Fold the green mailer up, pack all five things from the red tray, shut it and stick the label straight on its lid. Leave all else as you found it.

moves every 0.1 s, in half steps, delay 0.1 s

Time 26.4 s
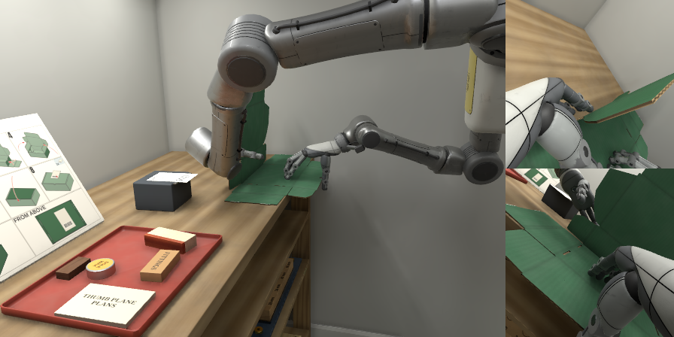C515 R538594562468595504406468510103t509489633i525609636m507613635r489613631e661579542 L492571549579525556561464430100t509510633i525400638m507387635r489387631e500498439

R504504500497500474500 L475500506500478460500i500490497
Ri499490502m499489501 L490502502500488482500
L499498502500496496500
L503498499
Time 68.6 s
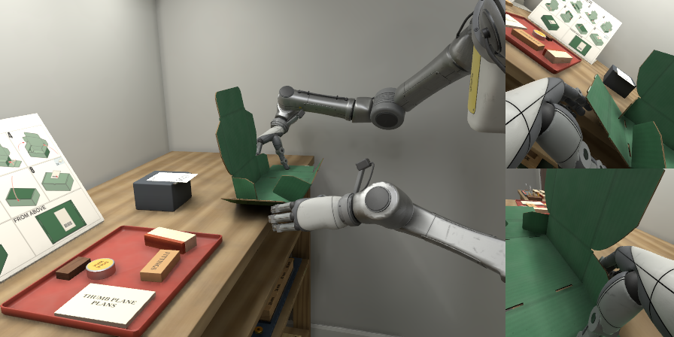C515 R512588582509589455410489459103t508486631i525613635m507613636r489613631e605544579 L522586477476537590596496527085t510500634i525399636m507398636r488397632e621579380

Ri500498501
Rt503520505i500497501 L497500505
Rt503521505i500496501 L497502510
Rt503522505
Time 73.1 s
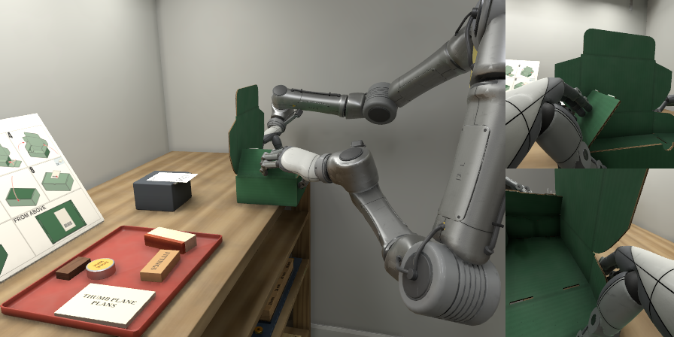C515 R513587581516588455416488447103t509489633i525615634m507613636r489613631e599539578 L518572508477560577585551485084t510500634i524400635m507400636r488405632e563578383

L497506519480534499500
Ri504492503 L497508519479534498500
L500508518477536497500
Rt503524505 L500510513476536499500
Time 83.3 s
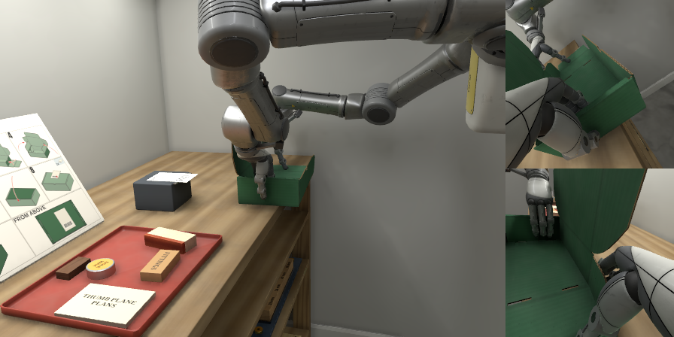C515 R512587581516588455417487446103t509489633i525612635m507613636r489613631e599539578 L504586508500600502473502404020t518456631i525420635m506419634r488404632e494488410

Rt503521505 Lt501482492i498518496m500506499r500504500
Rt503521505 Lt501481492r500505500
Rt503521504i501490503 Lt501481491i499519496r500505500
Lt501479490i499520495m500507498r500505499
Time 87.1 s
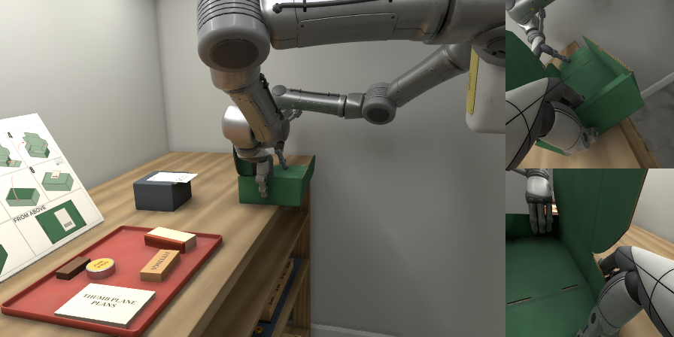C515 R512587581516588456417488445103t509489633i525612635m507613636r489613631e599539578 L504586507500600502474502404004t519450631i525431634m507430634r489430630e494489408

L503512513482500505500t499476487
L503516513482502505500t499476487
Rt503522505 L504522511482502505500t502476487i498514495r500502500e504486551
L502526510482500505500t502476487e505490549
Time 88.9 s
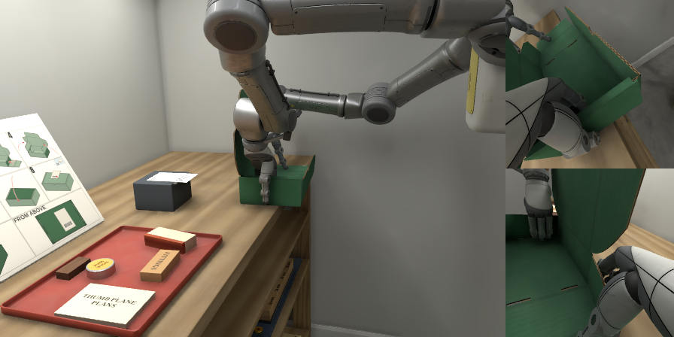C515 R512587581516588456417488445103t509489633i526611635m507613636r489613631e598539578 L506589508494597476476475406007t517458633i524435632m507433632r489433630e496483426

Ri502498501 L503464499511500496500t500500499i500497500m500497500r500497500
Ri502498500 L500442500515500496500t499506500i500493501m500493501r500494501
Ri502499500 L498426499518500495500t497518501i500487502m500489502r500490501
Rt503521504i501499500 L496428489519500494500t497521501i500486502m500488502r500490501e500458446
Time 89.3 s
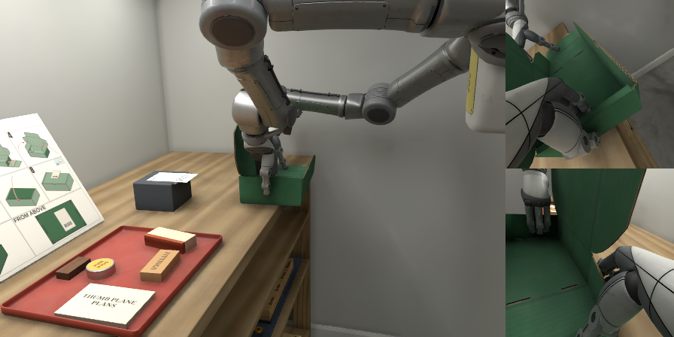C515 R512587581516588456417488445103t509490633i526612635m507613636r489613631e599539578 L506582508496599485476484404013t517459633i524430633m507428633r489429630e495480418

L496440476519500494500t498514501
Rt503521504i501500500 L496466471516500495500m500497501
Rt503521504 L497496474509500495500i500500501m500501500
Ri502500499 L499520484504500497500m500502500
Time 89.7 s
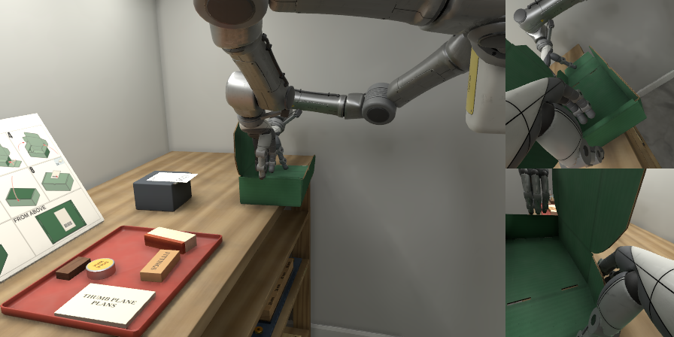C515 R513587581517588456417488445103t509489633i525613635m507613636r489613631e598539578 L506569503499600500476499403046t514478634i524416635m507417635r489420631e495474403

Ri502501499 L500530496i500502500m500502500
L501530503i500503500m500502500
Ri502501499 L499536502m500499502
L498538499
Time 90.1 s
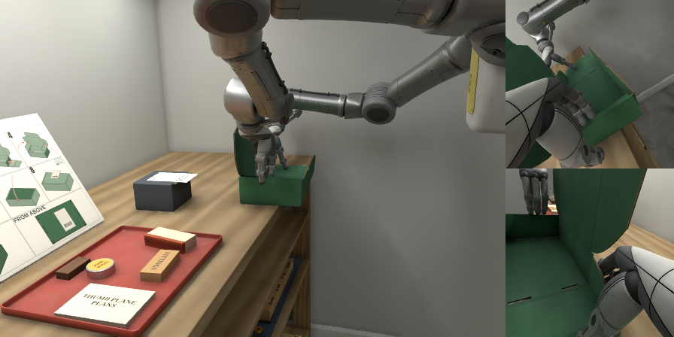C515 R513587581516588456418488445103t509490633i525613634m507613636r489613631e598539578 L506571502500600502476502403042t514479634i524418635m507422633r489420631e495478402

L498538495i501502500m500495505
Lm500493506
Rt503519504i503501499 Lm500492507
Lm500491508
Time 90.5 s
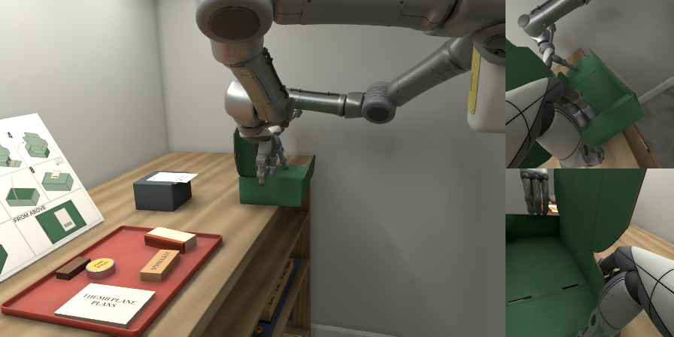C515 R513587581516588456418488444103t509490633i525614634m507613636r489613631e598539578 L506572503499600504475504403040t514479634i525418635m507425631r489420631e494480401

Li500502500m500490508
Lm500489509
L497520492m499487509
Rt503518504i503501499 L497500492
L501494498m499487507
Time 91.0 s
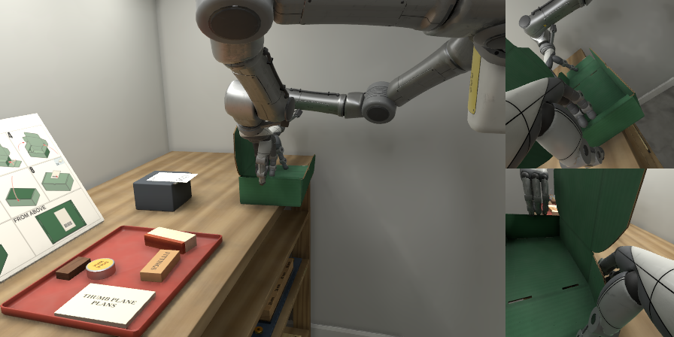C515 R513587581516588456418488444103t509490633i525614634m507613636r489613631e598539578 L506571502499600504475504403041t514479634i525419636m506424634r489420631e495479400

L504494506m500488504
L505506512
Rt503519504 L505522509m500490501
Rt503518504i502503498 L502532505m500502498
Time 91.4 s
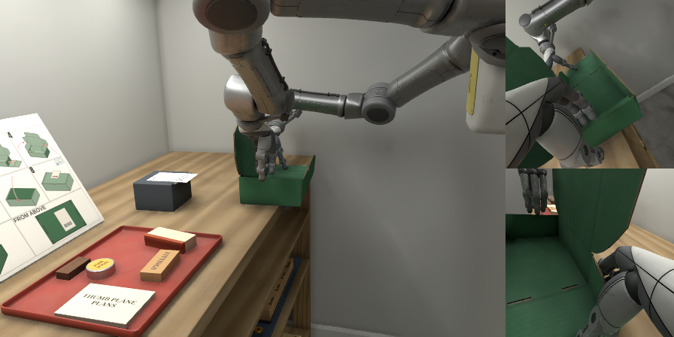C515 R513587581516588456417488445103t509489633i525613635m507613636r489613631e598539578 L506570502500600501476501403046t514479634i525420636m506413640r489420631e495476402

L500534500m501507496
Ri502503498 L499530497i499502500m501508496
L498518499i499504500
Rt502517504 L498510499m500504499
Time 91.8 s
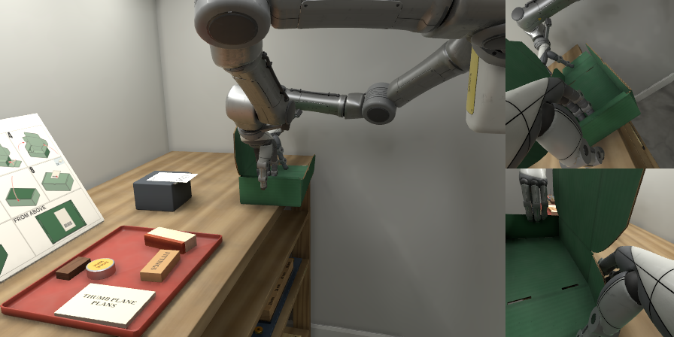C515 R513587581516588456418488445103t509490633i525614634m507613636r489613631e598539578 L507575503500600501476501403046t514479634i525417636m507416636r489417631e494481403

Li499505499r500503500
Rt502516504 Lm499504499
Li500505499m499505499r500503500
Rt502515503i502503498 Li500505499r500503500
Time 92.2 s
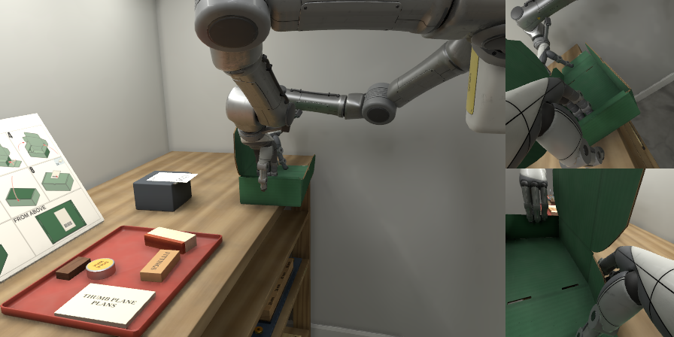C515 R513587581516588456418487445103t509491633i525614634m507613636r489613631e599539578 L507576503500600501476501403044t514479634i524418635m506418636r489418632e494482403

Rt502514503 L498504504i500506499m500505499
Rt502514503i501503498 L499504511m500505499r500503499
L501486512i500505500r500503499e500484513
L501462507r500500499e502464505
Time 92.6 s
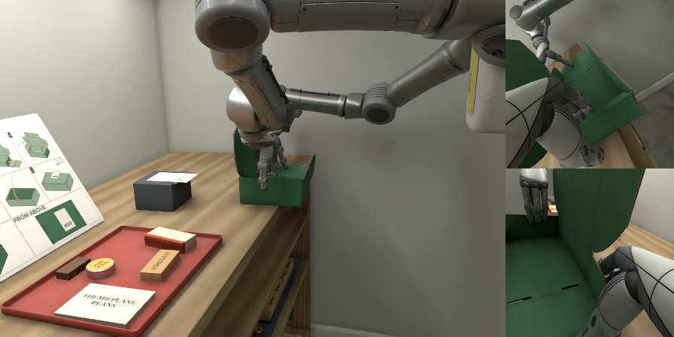C515 R513587581516588456418488445103t509489633i525614634m507613636r489613631e598539578 L507576504500600500476501403041t514479634i525421635m506421635r489421631e494482404

L501454503499488497500r500498500e502474487
L504460502500474496500i500501500m500498500
L504476502499462493500i500497500m500497501r500499501
Rt502516504 L505494503500456491500i500496500
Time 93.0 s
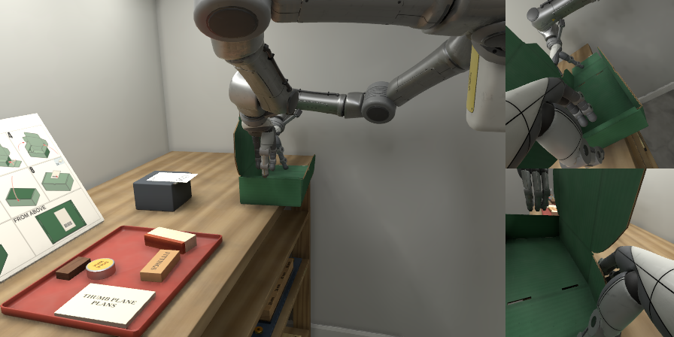C515 R513587581517588456418488444103t509489633i525614634m507613636r489613631e598538578 L507567504502600501488501401039t514478634i525424635m506421635r489419631e495479401

Ri502504498 L505500503501452489500
L505502503501450489500
L505502503500450491500
Rt502516504 L507502504500450491500
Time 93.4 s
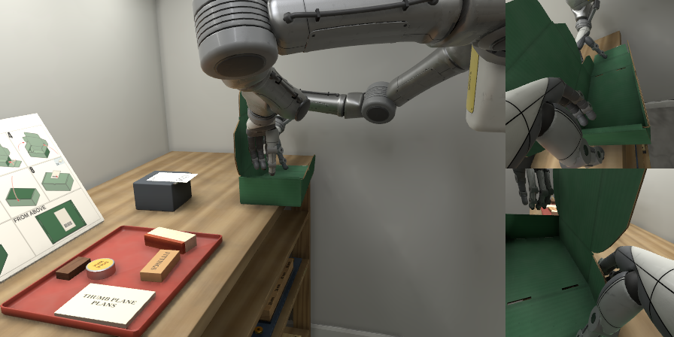C515 R513587581516588456418488445103t509489633i525614634m507613636r489613631e598538578 L509566504510599503525500403042t514478634i525420635m506420636r489419632e495491394

L508502502500450491500e504540500
L506504501500450491500
L507504504500450491500
Rt502515504i501504498 L507502504499452488500
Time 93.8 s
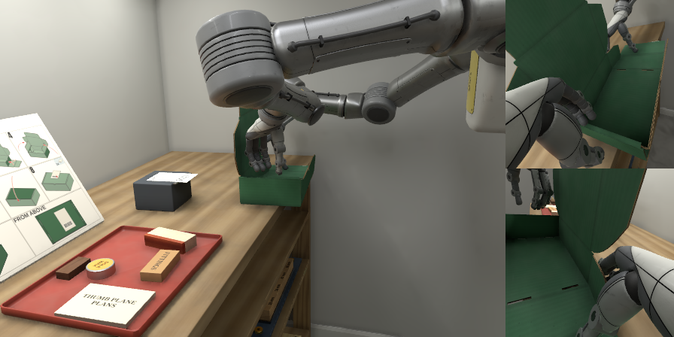C515 R513587581516588456418488445103t509490633i525615634m507613636r489613631e598539578 L510566504515599508559498419042t514478634i525420635m506420636r489419632e496501393

L508502502498452490500
Rt502514504 L508502502498452490500e502524523
L506508501499458493500e502522523
Rt502513503 L505516503498470495500
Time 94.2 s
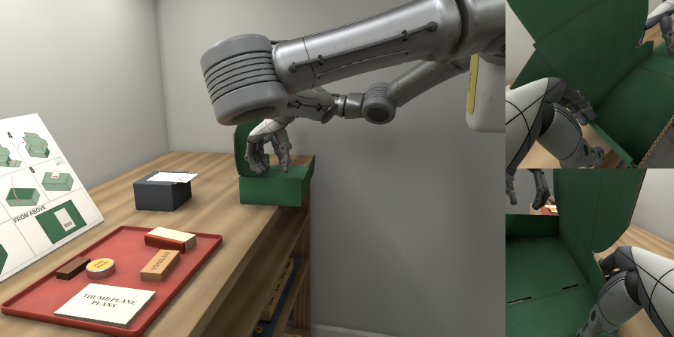C515 R513587581516588456418487445103t509490633i525615634m507613636r489613631e598539578 L512566504519597514583492445042t514478634i525420635m506420636r489419632e497508397

Rt502513503 L505526504499484497500
Rt502513503 L503532504498494499500
Rt502513503i502505498 L501534503
L501538503i500499501
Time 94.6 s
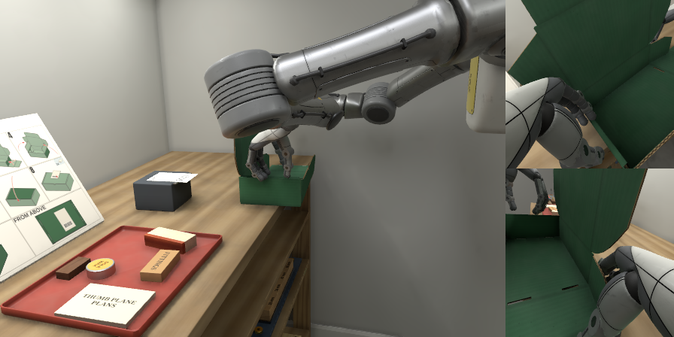C515 R513587581517588456418488444103t509489633i525615634m507613636r489613631e598539578 L512570504518597517589492455041t514478634i525422634m506420636r489419632e498513399

Ri502504498 L502540501
Rt502514503 L505540498i500495503
Ri501502499 L505540498i500494503
Ri501501499 Li500492504
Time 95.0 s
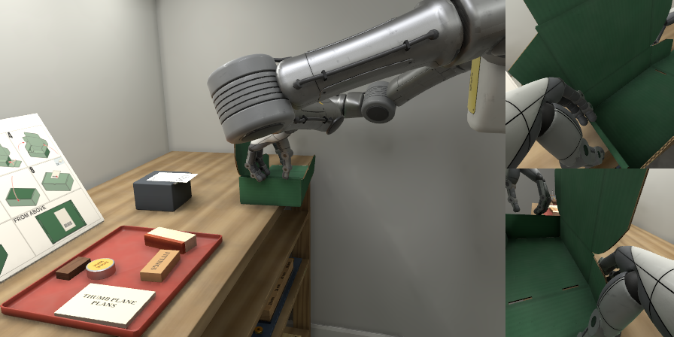C515 R513587581516588456418487444103t509489633i525617633m507613636r489613631e597538578 L511571504516597519589495455040t514478634i525425633m506420636r489419632e499514399

L507540499i500491504
Ri501501499 Li500489504
Ri501500500 Li500488503
R506532496488504512500t502515504 L507534499i500487503
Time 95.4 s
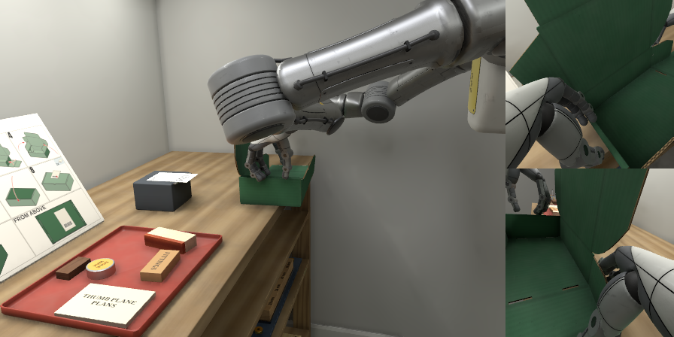C515 R513587581516589456418487444103t509489633i525616633m507613636r489613631e597538578 L511570504515597519589495455039t514478634i525425634m506420636r489419632e499515399

R503532499489510513500 L507522499i500486503
R502532501490516511500 L506512501i500486503e496490507
R501530503490518511500i499499500 L504506502i500486502e495486506
R502528501492518512500 L501502503e496486505
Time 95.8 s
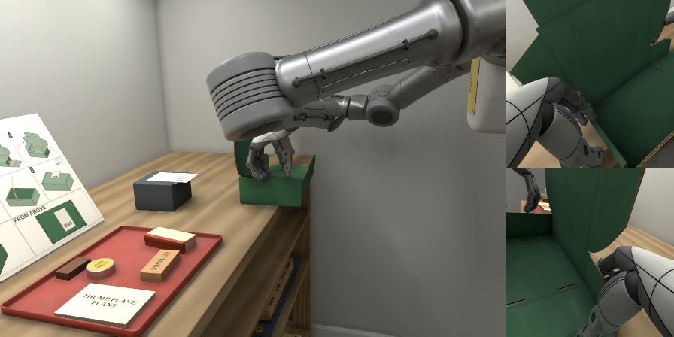C515 R512587582512589456414488451103t509490633i526614634m507613636r489613631e601541579 L512570504517597518589493455041t514478634i524421636m506420636r489419632e499514399

R502528501493518510500i499500500 L499500502
R504526497493512510500 L499500502
R505526494 L501498503i500505499
L502500501i500509498
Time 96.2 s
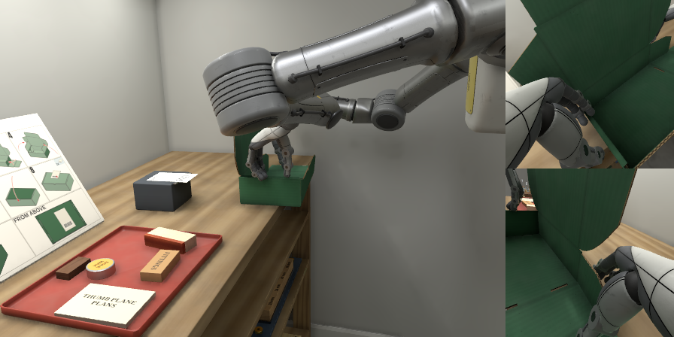C515 R511588583508590457409489461103t509490633i525611635m507613636r489613631e606544579 L512570504518597516589490455047t514478634i525410637m506420636r489419632e498512399

Rt502514503 L502506501i500509499
R506526492490500511500 L500514500i500504499
Rt502513503 L499520502
L502526501i500501500
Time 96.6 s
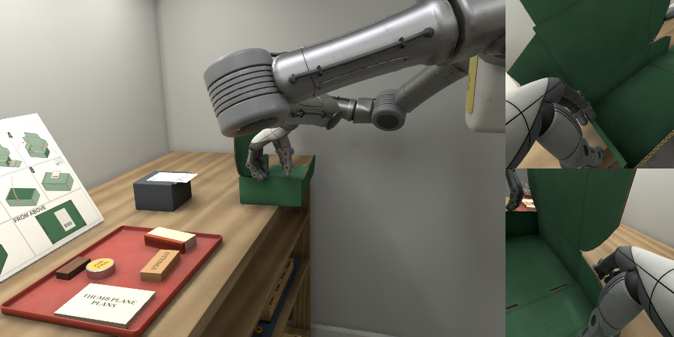C515 R511587583507590457409488461103t509489633i525611635m507613636r489613631e606544579 L512570504518597516589491454042t514479634i525419635m506420636r489419632e498512399

L503532499
L503534499
L504536497
hold
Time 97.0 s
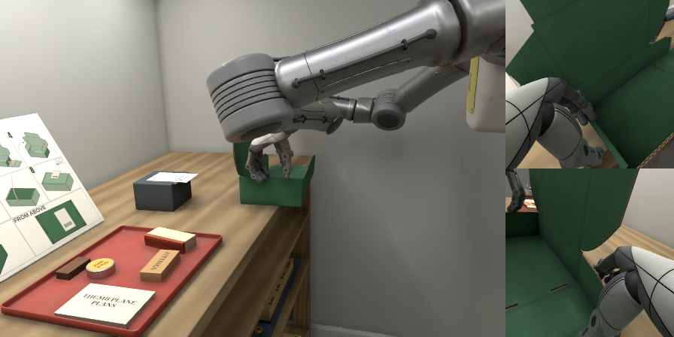C515 R511587583507590457409488460103t509490633i525611635m507613636r489613631e606544579 L512571504516597518589494454041t514479634i525422634m506420635r489419632e499514399

L506534496495500493500i499497502
Li499496502
Lm501499500
Li499495503
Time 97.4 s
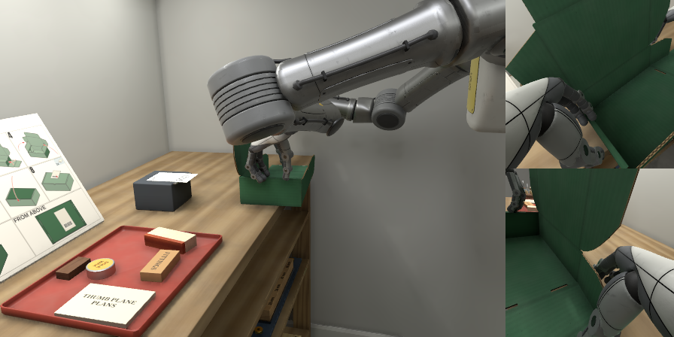C515 R511587583507590457409488460103t509490633i525611635m507613636r489613631e606544579 L512571504516597519589494454041t514478634i525422634m506420635r489419632e499515398

hold
Ri500501500m500499500r500499500 Li499494503
R502514496493510510500t501509501i500497500m500496499r500496500 L505520498i499493502
R500494504496524509500t502511501i500493500m500492500r500493500 L505498498
R500482509496532507500t502513501i500491500m500490500r500490500 L502482501493512496500i499493502e490466502
R500474509498532508500t502512500i500491500m500490500r500490500 L497470501495528502500
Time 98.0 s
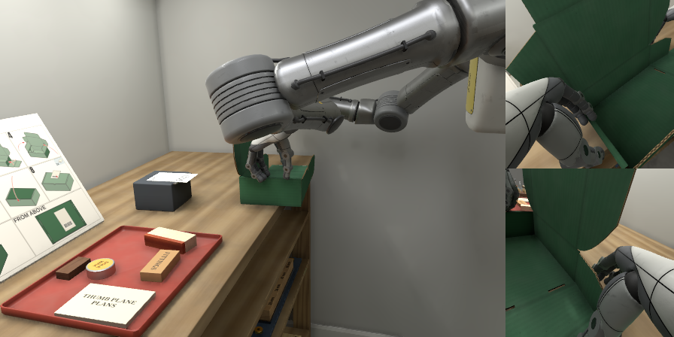C515 R511587584504590457406488467097t509494633i525607635m507608635r489609631e610547579 L512571504517597518589492455042t514478634i525421636m507419635r489419632e499514398

R503478504499522506500t502510500i500490500m500490500r500490500 L496472500499544506500i500500499
Rt501505500i500495500m500495500r500495500 L495488502500558509500i500504498
Rt501503500i500495500m500495500r500495500 L490498502501564512500i501504498m499500500
R499500497t500503500i500499500m500499500r500496500 L487502505500566513500e493452492
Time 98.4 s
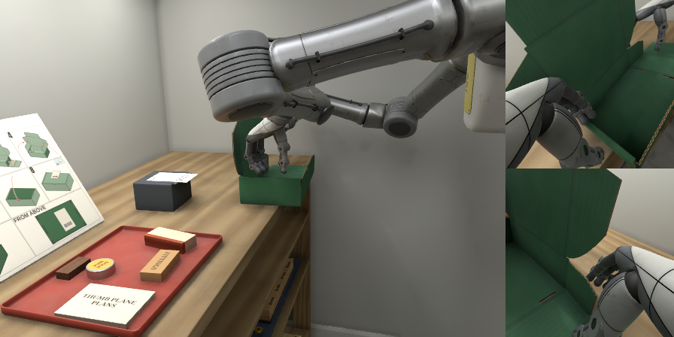C515 R510583586494590457403485482071t512508634i525596635m506596635r489597631e617550579 L511567505517598510571495430044t514478634i524417636m507419635r489419632e497505396

R501500498500500500500t500508500i500496500m500499500 L488502505501566512500
Rt500501500i500498500m500498500 L488502505501566512500
Rt500498500 L491502505501566512500
Rm500498500 L491502505501568512500
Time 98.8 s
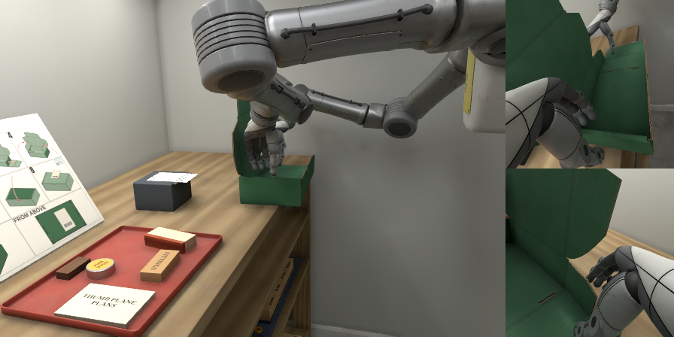C515 R510583586494590457403485482064t512513634i524592635m506594635r489593631e617550579 L508567506511599503530499405042t514478634i525420635m506419635r489419632e495494395

L489502504501566512500e495410551
R501500498 L489502504501560512500e500402567
L493520501502544510500e502438563
L495544497502524505500e500490545
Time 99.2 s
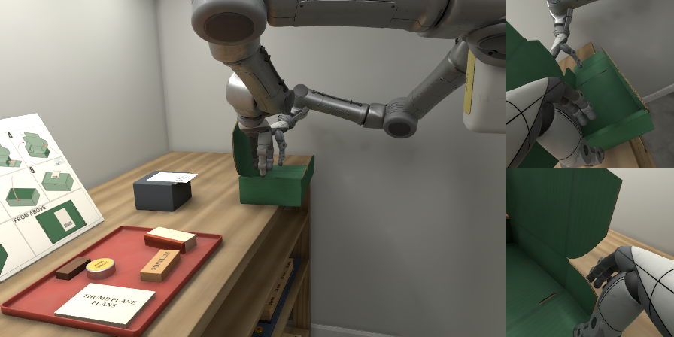C515 R510583586494590457403485482066t512510634i524592635m506593635r489593631e617551579 L505568507503600500482500402043t514478634i525420635m506419635r489419632e495477404

L497554487
L495542478
L494526468499502502500
L488510461
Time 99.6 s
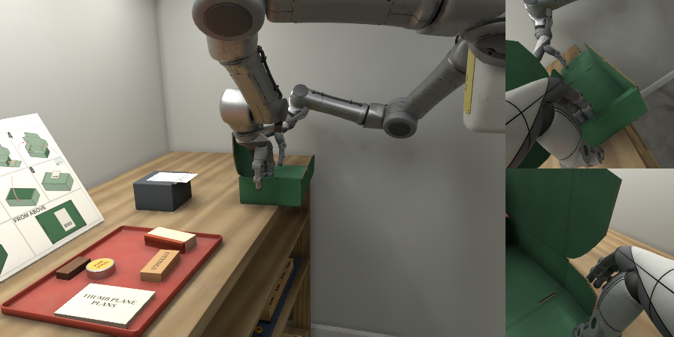C515 R510584586494590457403485482066t512510634i524592635m506593635r489593631e617550579 L503578505500600500471501404043t514478634i525419635m506419635r489419632e494478407

R503498495498502499500 L484502452500502500500
R500498491495506497500 L479498443500504500500
R500498487492510498500 L475500437500504500500i499501500
R500498482490514497500 L475500437500504500500
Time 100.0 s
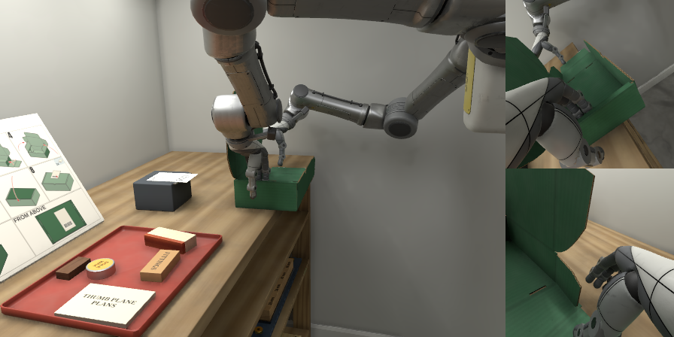C515 R510583585494589455402486485066t512510634i524592635m506593635r489593631e617551579 L500579496500600501469500405043t514478634i525419635m506419635r489419632e495475402

R501498480488516497500 L478500440498504499500i500501500
R500496478487516496500 L479498447498504499500
R501498476485518495500 L483498458e505512467
R500498473483522494500 L487498467500502500500
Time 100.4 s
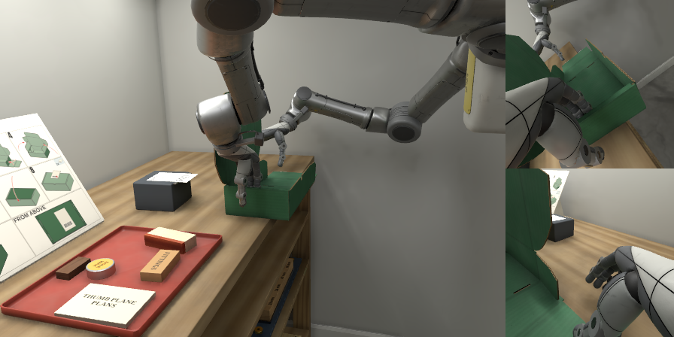C515 R509583581491585448401487497066t512510634i524592635m506593635r489593631e619554576 L494579483500600501466501406043t514478634i525420635m506419635r489419632e496477390

R498496472480522495500 L495484484
R500498473481522493500 L503466499
R502498474485520495500 L508452520497494501500
R503498477487516496500 L512446535498484499500e499448533
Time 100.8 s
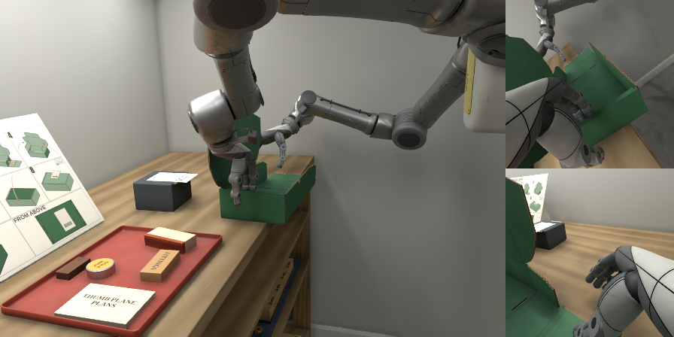C515 R509582575486578439401493514066t512510634i524592635m506593635r489593631e622559572 L492575479500600501465501406042t514478634i525420635m506419635r489419632e497475386

R502498483488512497500 L516460546500476500500e499442553
R501500489492510498500 L516482550499472502500e496476549
R500500491496506500500 L522498551500470500500e491536518
R500498491496506498500 L525502550501468498500
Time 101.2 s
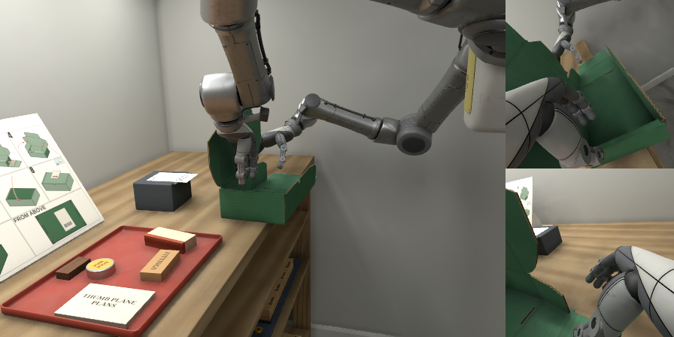C515 R508582571481573434403497525066t512510634i524592635m506593635r489593631e624563569 L494567488500600499481499402042t514478634i525420635m506419635r489419632e497465393

R501496489495506497500 L522520555502462501500
R501498489494506499500 L520544563504458502500
L515570547504470502500
L507588521504486502500
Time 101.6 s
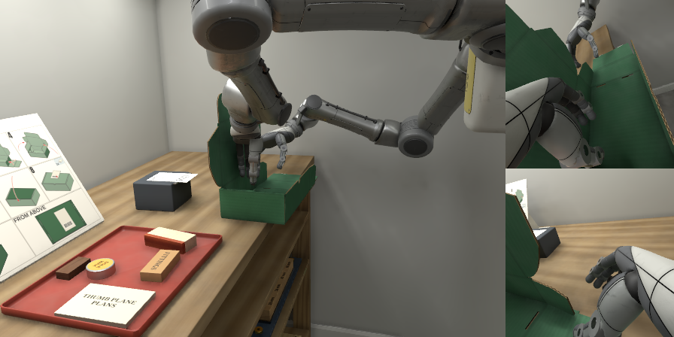C515 R508582569479571433404500529066t512510634i524592635m506593635r489593631e625564567 L499572501500600499508499400042t514478634i525420635m506419635r489419632e495486395

R503498499 L504584502
L502572496502500501500
L502554496
L502542496
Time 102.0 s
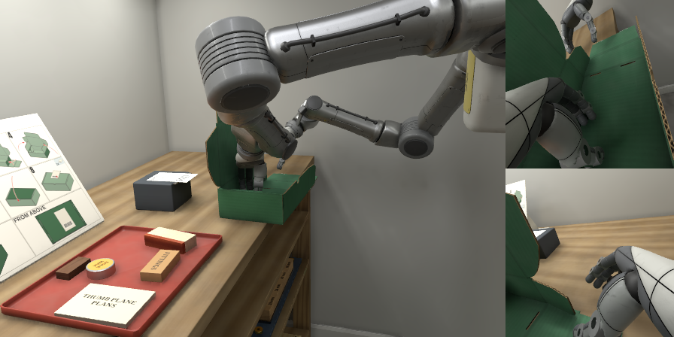C515 R508582569479571432404500529066t512510634i524592635m506593635r489593631e625564567 L499589504500600500513500401042t514478634i525420635m506419635r489419632e496504397

L501544494
Lt500498500
Lt500493500i500503500m501501500
Lt501488499i500505500m501502500
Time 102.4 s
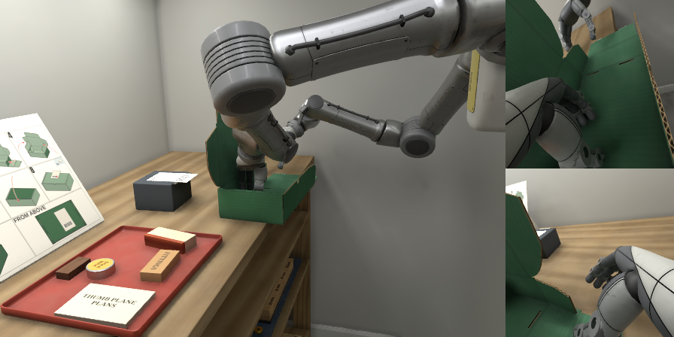C515 R509582569479571432404499529066t512510634i524592635m506593635r489593631e624564566 L500589504500600500513500401044t513481633i525421635m506420635r489419632e497504398

Lt501486499i499506500
Lt501486499i499505500m500502500
R497500501 Lt501487499
R496500503 Lt501488499i500504500
Lt501489499
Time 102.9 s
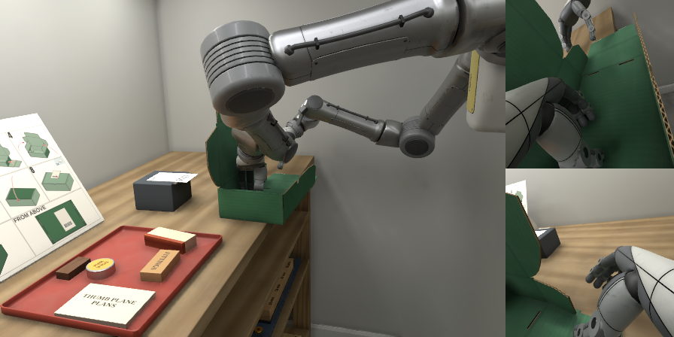C515 R508582569479571432404499529066t512510634i524592635m506593635r489593631e624564567 L500589504500600500513500401042t513481634i525421635m507423635r489419632e496504398

R497500501 Lt501490499i500503500m500499500
Lt501491499
Lt501491499
R498502490501502498500 Lt501491499
R498506468501506498500 Lt501491500
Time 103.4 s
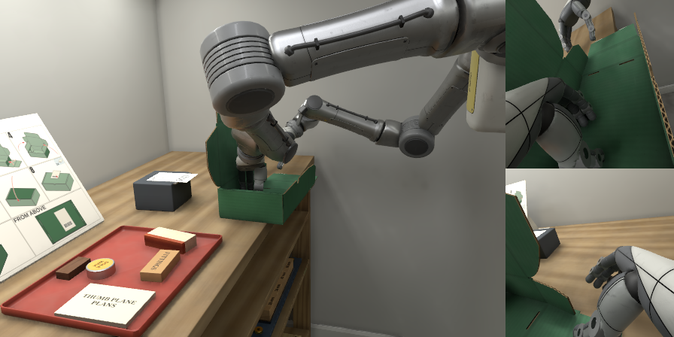C515 R508582569479571433404499530066t512510634i524592635m506593635r489593631e624564567 L500589504500600500513500401043t513481633i525421634m507423634r489419632e496504398

R502508445500508500500 Lt501490499
R510510434500508500500 Lt501489499i500504500
R523510435500506500500 Lt501489499
R543508452e545532462 Lt501489499
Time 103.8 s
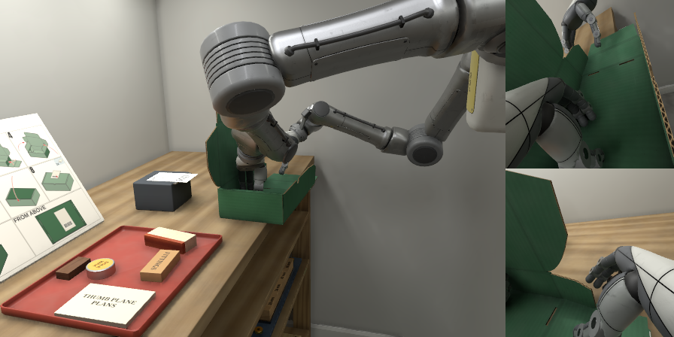C515 R511584556475571434406500535066t512510634i524592635m506593635r489593631e629571558 L499589504500600501513501401043t513481633i525421634m507422634r489419632e497505398

R554504467498502499500 Lt501489499e505528503
R552502463498500499500 Lt501488500
R536502449497498501500 Lt501488499
R515502438495498502500i500497500 Lt501488499
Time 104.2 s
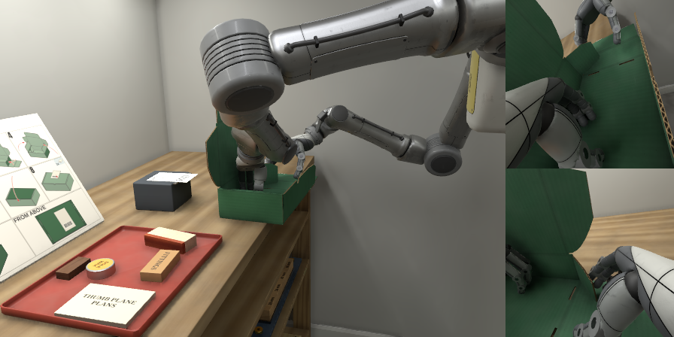C515 R521584549474571435407499536067t512510634i524595635m506593635r489593631e637575553 L499589504500600500513500401043t514481633i525421635m507422634r489419632e496504399

R495502437489498504500i501496500 Lt501489499
R477502442481498506500i501496500
R474500458481500506500
R487500485489500504500
